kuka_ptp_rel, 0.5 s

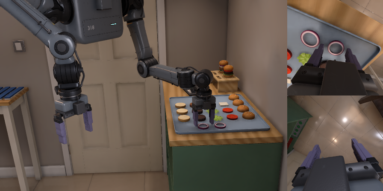R joints -46 123 10 122 -44 0 138, 353 -402 1045, 0 0 -100, 0 -100 0, 94. L joints 11 0 -14 84 28 -95 -54, 486 195 891, 0 0 -100, -63 -77 0, 66. Torso joints 584. Base. Camera 1095 -907 1460, -62 71 -33, 76 64 -6

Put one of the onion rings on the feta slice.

R: PTP_REL {A1 -0.05, A2 0.04, A3 0.06, A4 -0.03, A5 0.02, A6 0.02, A7 0.03}
L: PTP_REL {A1 -0.07, A2 -0.80, A3 0.89, A4 -1.81, A5 -0.48, A6 1.86, A7 -0.31}
L: GRIP(59.6)
